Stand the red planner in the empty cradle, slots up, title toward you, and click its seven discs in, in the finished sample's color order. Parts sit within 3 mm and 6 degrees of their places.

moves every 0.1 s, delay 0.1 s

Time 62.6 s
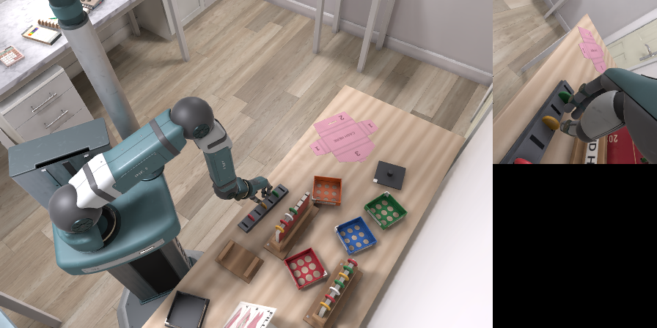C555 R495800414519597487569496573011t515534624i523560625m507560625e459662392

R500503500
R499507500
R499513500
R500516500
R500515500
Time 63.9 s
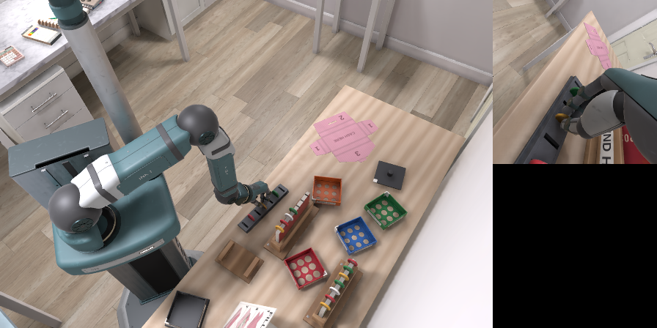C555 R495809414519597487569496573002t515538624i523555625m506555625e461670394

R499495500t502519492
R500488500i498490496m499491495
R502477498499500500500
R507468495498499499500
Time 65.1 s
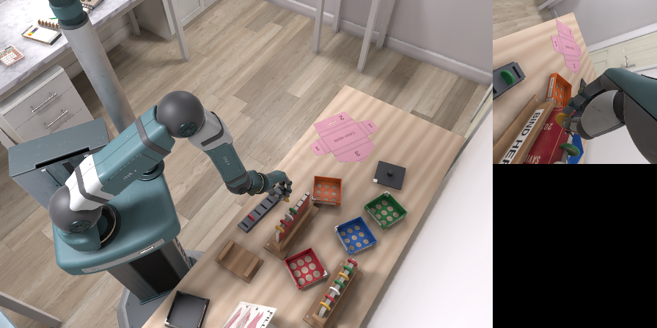C555 R517775402540589476561494579000t515539624i523555625m505554625e456644379

R516501489496498496500
R507507495
R501507499500500499500
hold
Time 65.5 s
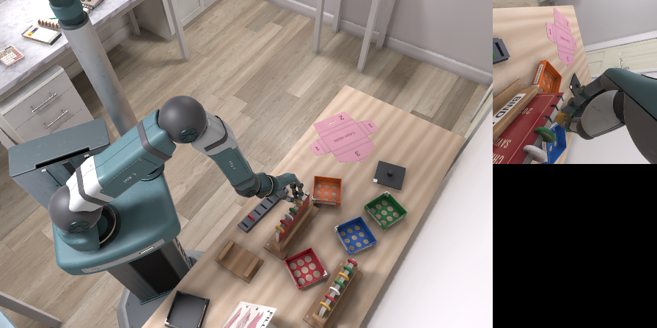C555 R523775399545585472559495581000t515539624i523555625m505554625e458647378

hold
hold
R498502500499499500500
R498504500498498500500
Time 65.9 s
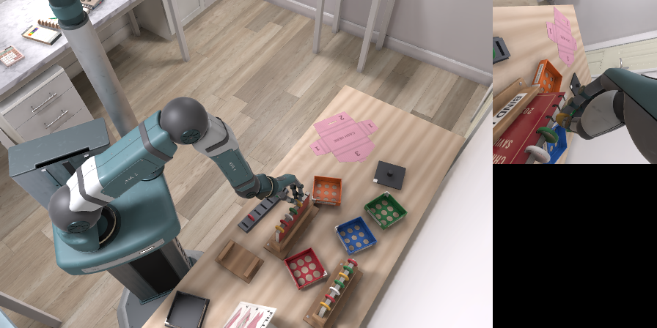C555 R523776399545585473559495581000t515539624i523555625m505554625e459647378

R498506500
R500508500
R500509500
R500509499
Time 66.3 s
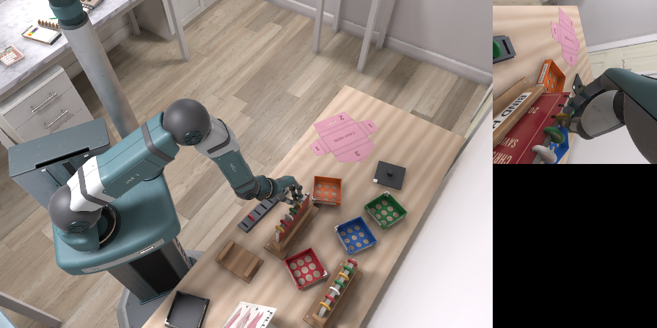C555 R523779399546584472557496582000t515539624i523555625m505554625e460649378

R500509499
R501508499t501518493i498489496
R501508499
R501509499
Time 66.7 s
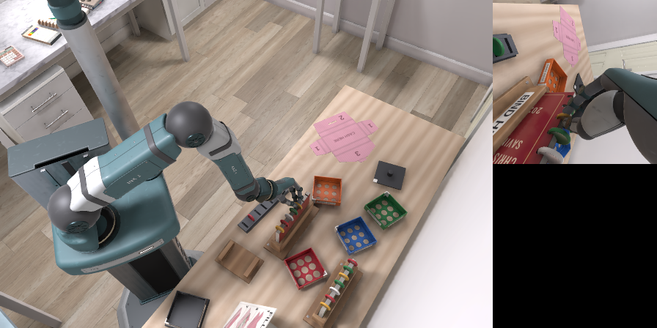C555 R523780398546584472557496582000t514539624i523554625m505554624e461651379

hold
R500508499t504519492i499491496
R499504500
R498500500
R498497500
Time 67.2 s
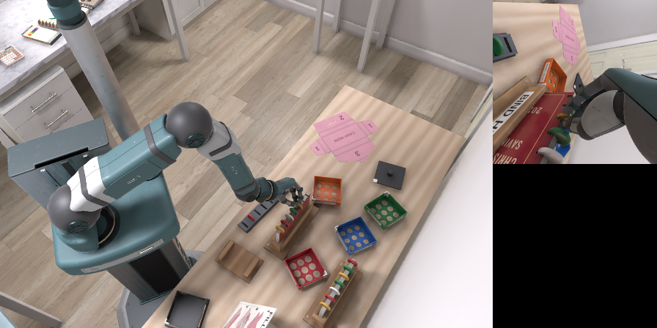C555 R523780398546584472557496582000t515539623i524554625m505554624e460651378

R499495500
hold
hold
hold
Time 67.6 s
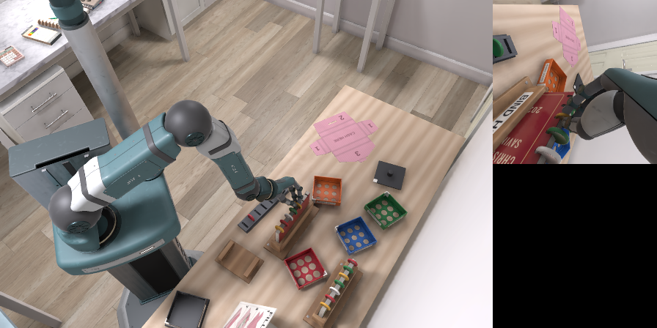C555 R522779398546584472557496582000t515539623i524555625m505554624e460650378

R499500500
R499501500t501514495i498493497m500493497
R499502500t500505498i499497499m500498499
Rt500499500i500501500m500501500
Rt500497500i500503500m500503500
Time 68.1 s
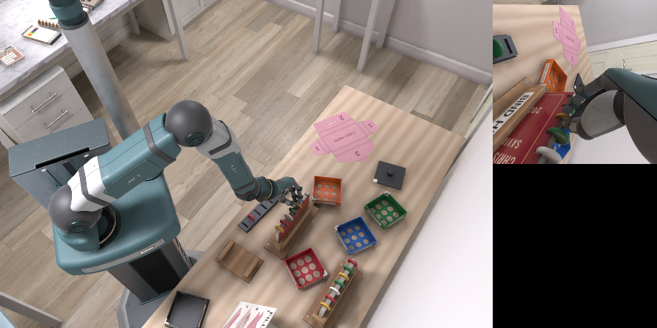C555 R522780399546584472557496582002t515538624i524555625m505555625e460650379

R500499500
R500494500i500502500
R499489501500500501500t500499500i500502500m500502500
R494490509502501503500t500499500
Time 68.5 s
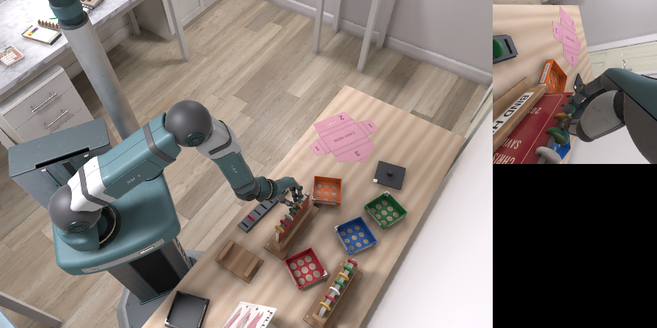C555 R522779399546584472557496582006t515536624i524558625m505557625e460649378

R490496519505502505500m501502500
R486512529508504508500t500498500
R483527535510505509500
R481536537510505510500i500501500
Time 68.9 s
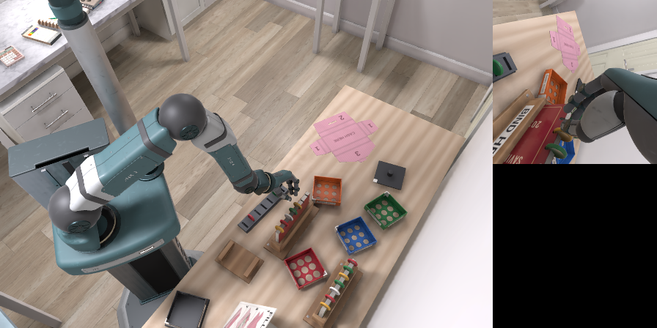C555 R517780407537590477561495579010t515534624i524559625m506559625e458650384

R482537536509505510500t500500501
R483534533507505509500t500500501
R485530529506504508500
R489521522505503506500
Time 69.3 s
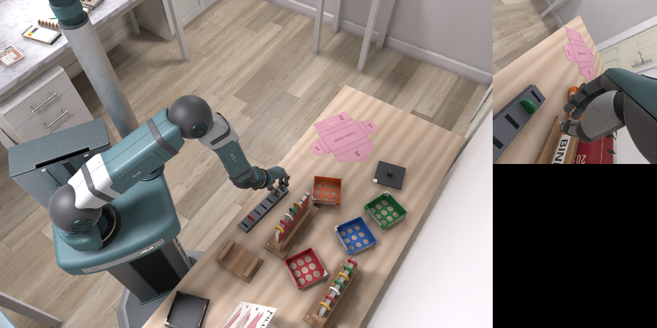C555 R509795421522596486567495574011t515534624i524560625m506559625e459662393

R492513514503502503500
R496505506
hold
R500500501500500500500
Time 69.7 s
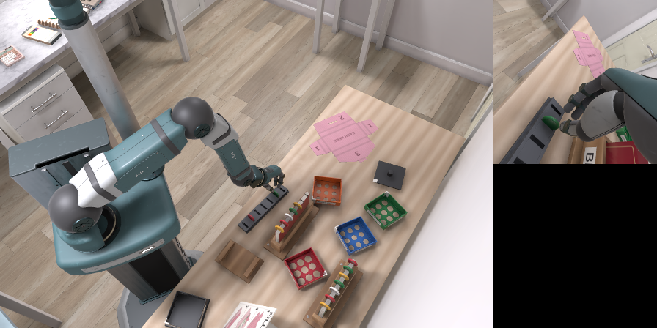C555 R506800426518598489569496572011t515534625i524560625m506559625e458665395

hold
hold
R499503500
R499508500
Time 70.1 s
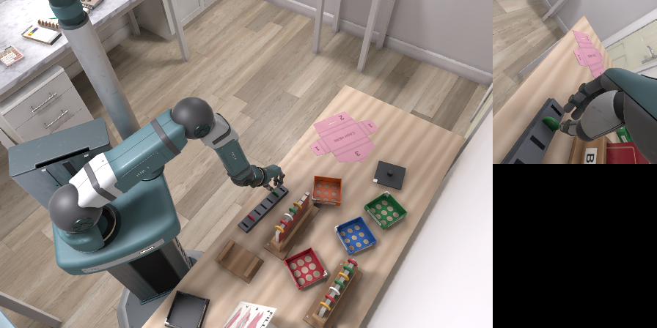C555 R507800426518598489569496573011t515534625i524560625m506559625e458665395

R500514501
R500517501
R500515501
R499511500t500506500i500496501m500496501
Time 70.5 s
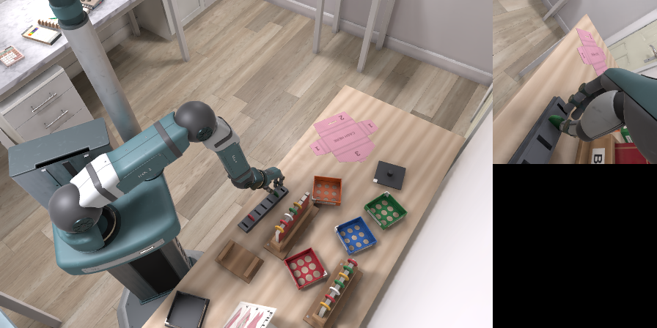C555 R506806426517598489569496573011t515534625i524560625m506559625e460671396

R500506500500500500500
R499504500t500506500i500494500m500495500
R500502500t500506499i500492499m500494499
Rt501505498i499496498m500497498
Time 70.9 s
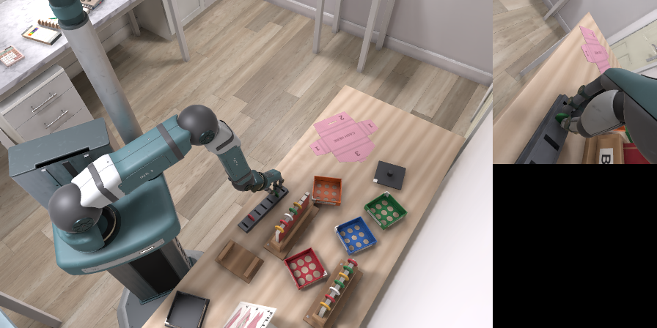C555 R506809426517598489569496573003t515538625i524557626m506556626e460673396

Rt502514495i498494497m499495497
Rt503522491i497492496m499492495
R500500500t503522491i498490496m499491496
R499495500
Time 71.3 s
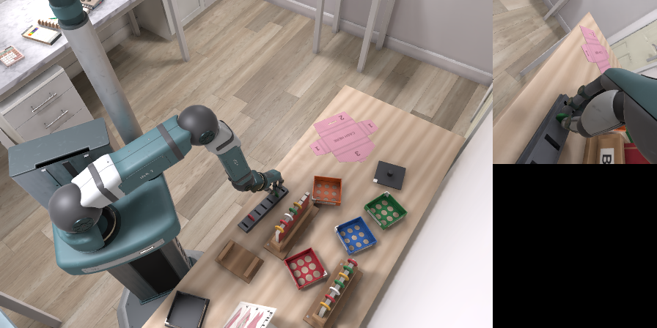C555 R506809426517598489569496573000t515540624i524555625m506555625e460673396

R500489499
R502478497499500499500m499490495
R505468494499499498500i497490496
R510461487497498496500
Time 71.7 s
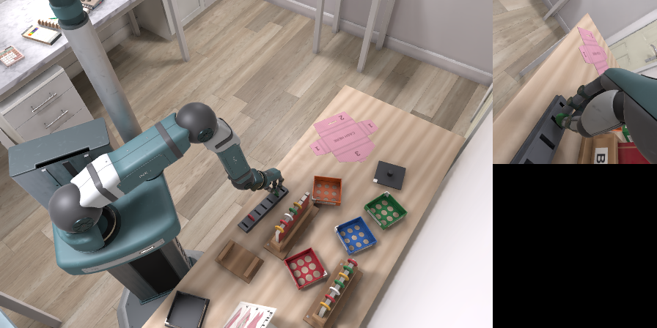C555 R507802426518598488568496573000t515540624i525555625m506555625e459665395

R516459480495497494500
R520459475494496492500
R522461472493496491500
R524463470493496491500
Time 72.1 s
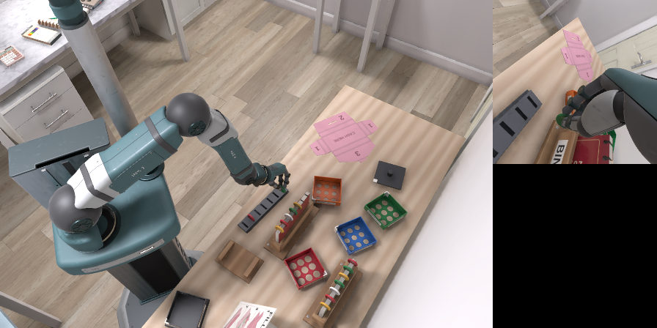C555 R513788419527595484565495576000t515540624i524555625m505555625e458655389

R524467469492496491500
R522477471492497492500
R520488475493497493500
R513500485
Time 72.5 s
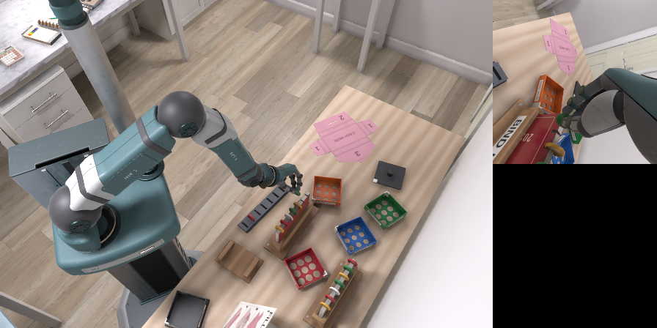C555 R524774406541588476560495580000t515540624i524555625m505555625e457646380

R505508494
R500507498500500499500
hold
hold
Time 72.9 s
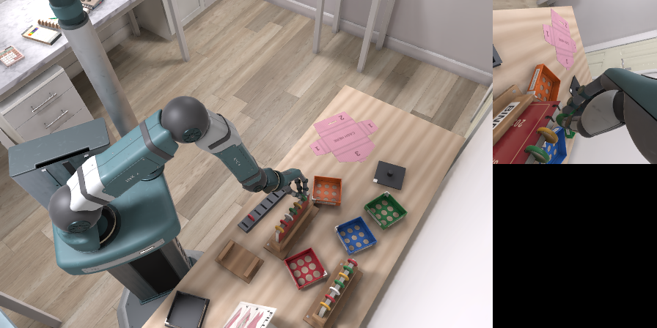C555 R527775404544586474559495581000t515540624i524555625m505555625e459648379

hold
R499503501499499499500
R498505501
R498507501500499499500
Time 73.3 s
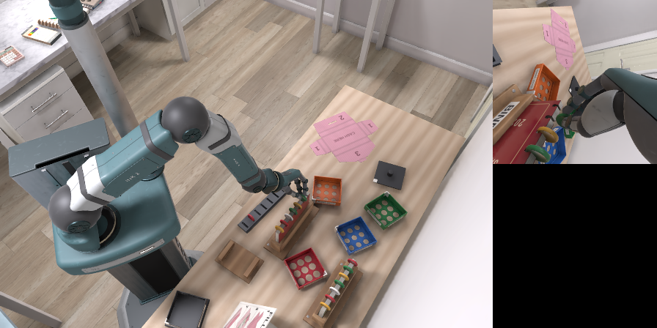C555 R527776404545586474558495581000t515540624i524555625m505555625e459649380

R499508500
R499509500
R500509500
R501509499
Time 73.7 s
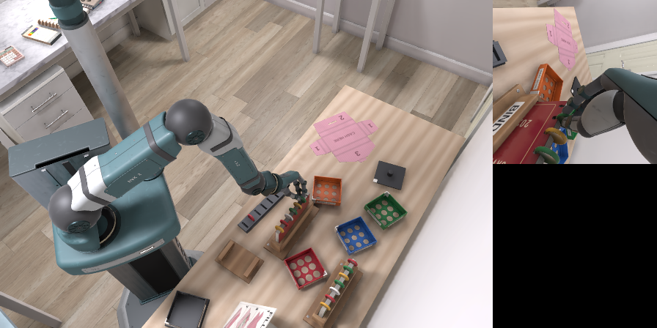C555 R526780404545585474557494582000t515540624i524555625m505555625e460652380

R501508499
R501508499500500500500
R501509499
hold
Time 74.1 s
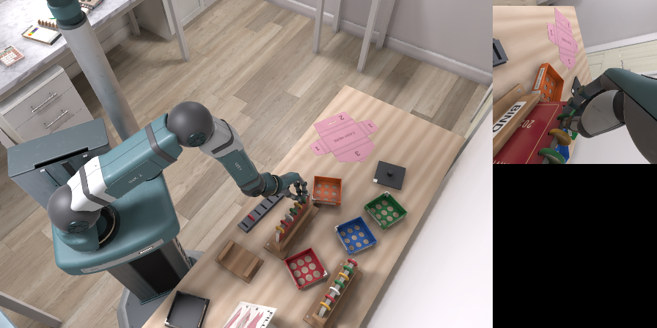C555 R527781404546585474557493582000t514540624i524555625m505554625e461653380

hold
R499505500
R498500501
R498498501
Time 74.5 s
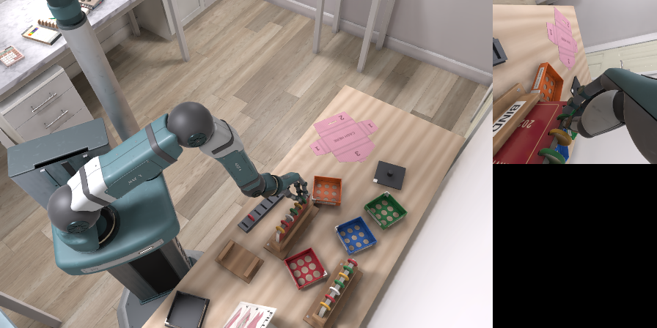C555 R527780404546585474558493582000t514540624i524555625m505555625e461652380

R499496500
R499496500
hold
hold
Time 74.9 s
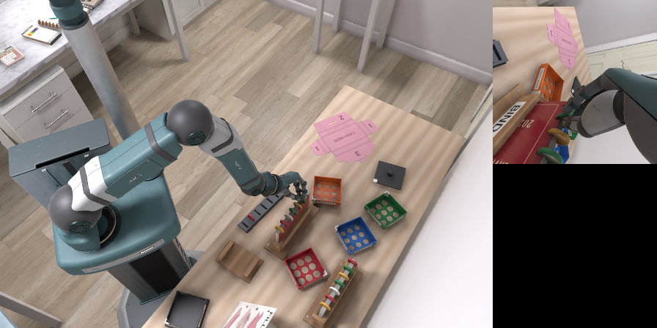C555 R526779404545585474557494582000t515540624i524555625m505555625e460651380

Rt502520491i498489496
hold
R500500500
R500501500t501515494i498492497m500493496
R499502500t500505498i499497499m500498499
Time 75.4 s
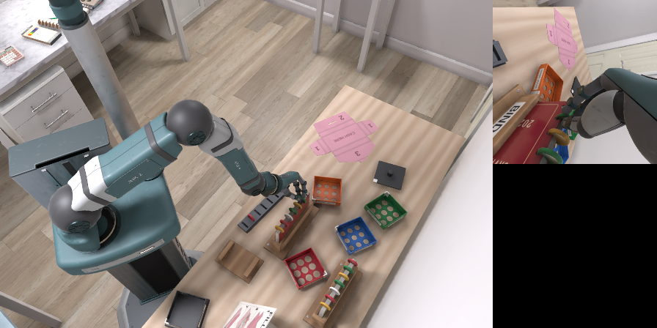C555 R526780404546585474557494582000t515540624i525555626m505554625e460652380

R499502499t500499500i500501500m500501500
Rt500497500i500504500m500503500
R499499499t500496500i500505500m500504500
R499494500
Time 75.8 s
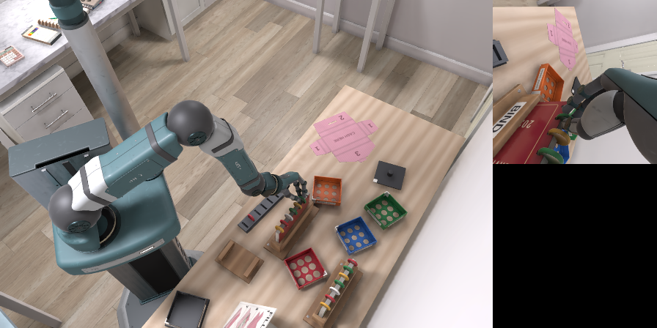C555 R526780404546585474557494582007t514536624i525558626m505558625e460652380

R498490500i500502500
R490488500501501502500
R479490500502502503500t501499500i499500500m501501500
R467503500504503505500
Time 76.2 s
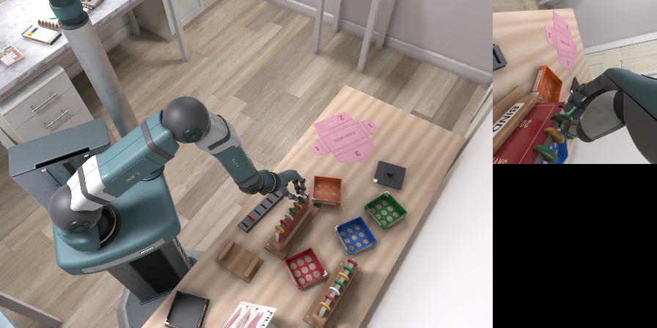C555 R522776404543587475558494581010t515534624i524560626m506560625e458647380

R459519500505504506500
R455528499506504507500
R455531499505504507500
R456531500505504507500
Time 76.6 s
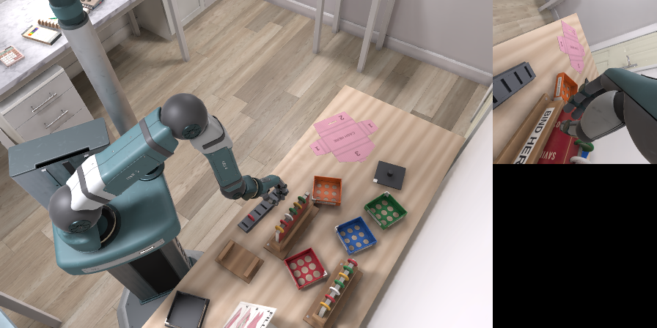C555 R504786403534592479564494577011t515534624i524560626m506560625e458650383

R456531500505504507500
R460528500504504507500
R467524500503503506500
R476517501502502504500
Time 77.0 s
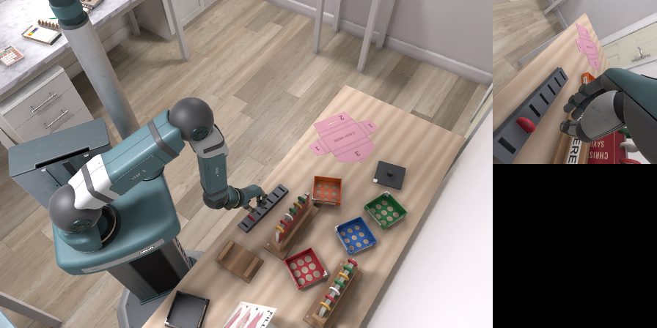C555 R489796402525595483568496574011t515534624i524560626m506560625e460657387

R485510501502501502500
R493504500
R497501500
hold
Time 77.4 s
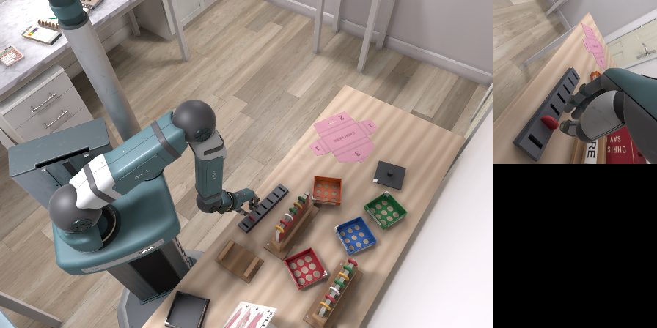C555 R483800402522596485569496573011t515534624i524560626m506560625e460662390

hold
R500504500
R500508500500500501500
R500514501
R500516501499500501500
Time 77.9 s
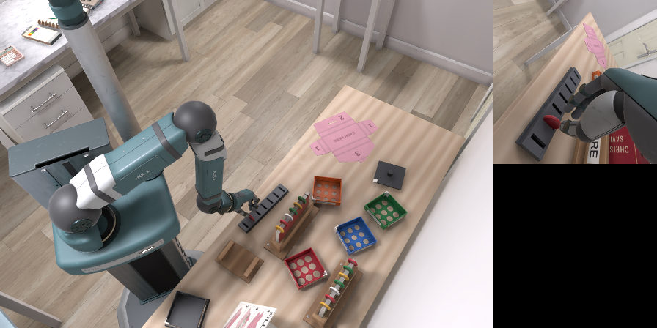C555 R483802402521596485569497573011t515534624i524560626m506560625e461663390

R499515500
R499511500t500504500i500494500m500495500
R499507500500500500500
R500504501t500504500i500493499m500495500
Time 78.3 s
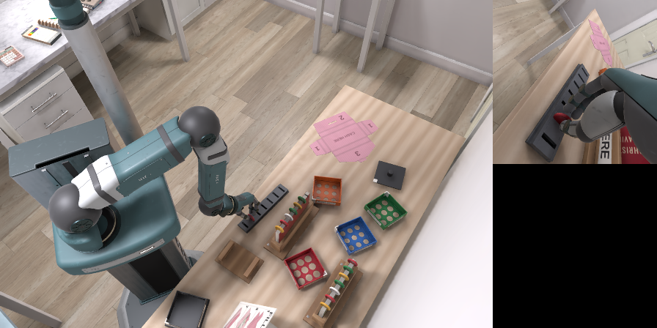C555 R483808402520597484569498573007t515535624i524558626m506558625e462669391

Rt500504500i500494499m500495500
Rt500499500i500499500m500497500
Rt501507497i499496498m500497498
Rt502516494i498493497m499495496
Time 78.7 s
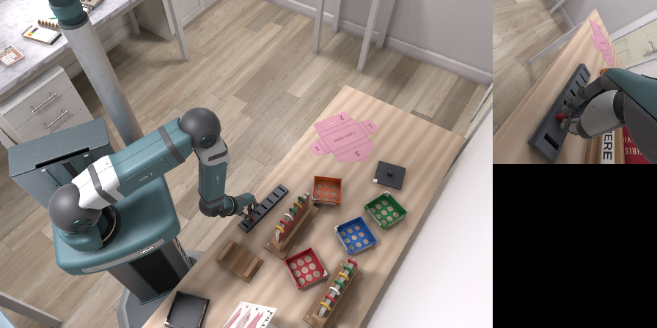C555 R483809403520597484569498573003t515536625i524554626m506554626e462670391

Rt502522491i497490495m499493495
R499495500t502520492i497490496m499492496
R500487500
R504475500
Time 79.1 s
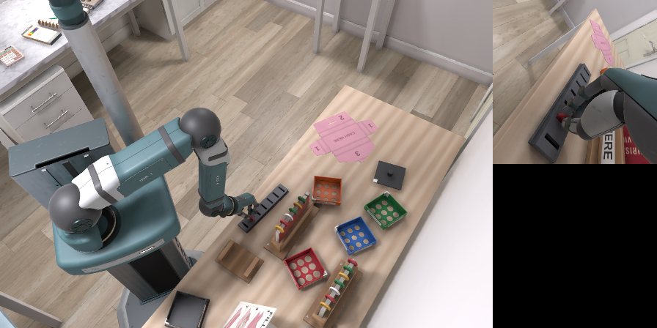C555 R483808403520597484569498573000t515539623i523554625m506554625e462668391

R510465500499500499500
R521460502498499497500
R531459503497498496500
R540461503497497495500
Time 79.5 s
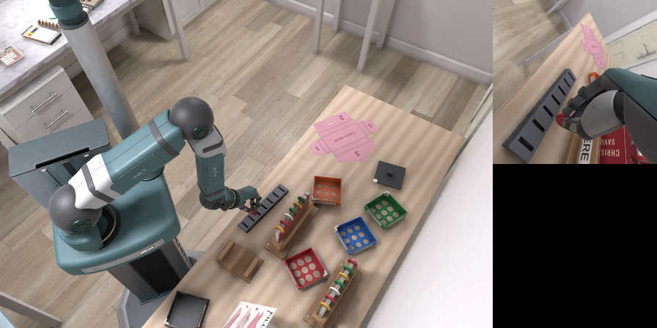C555 R489793403523596483568497574000t515539623i523554625m506554625e458653387

R544464503496497494500
R547467504496497494500
R548470504496497494500
R549474504496497494500
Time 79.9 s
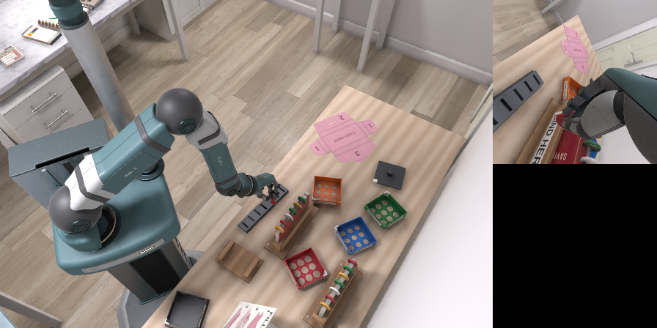C555 R508779406531593479564495577000t515539623i523554625m506554625e455644382

R549479504496496494500
R544489504496497494500
R536501503497497495500
R521510502498498497500
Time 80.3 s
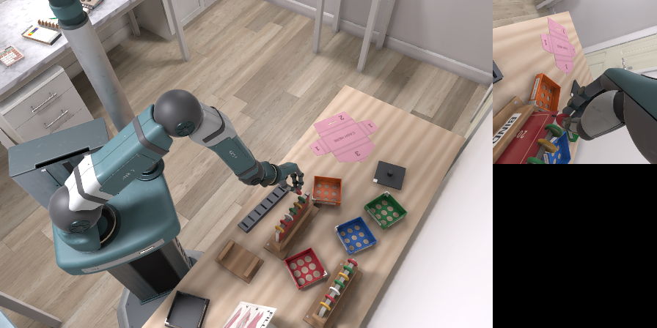C555 R527772408540589476560495580000t515539623i523554625m506554625e457646380

R508512501
R500508500t502517494
hold
hold
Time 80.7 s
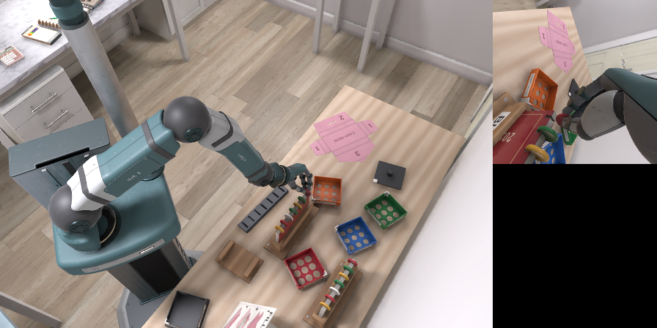C555 R531775408542587475559495581000t515539624i523554625m506554625e459650381

hold
R499502501
R498504502500500501500
R499506502
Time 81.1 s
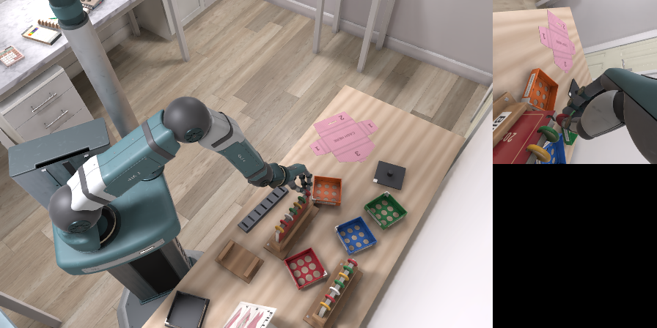C555 R531776409542588475559495581000t515539624i523554625m506554625e459650381

R500507501
R500508500
R500509500
R500509500
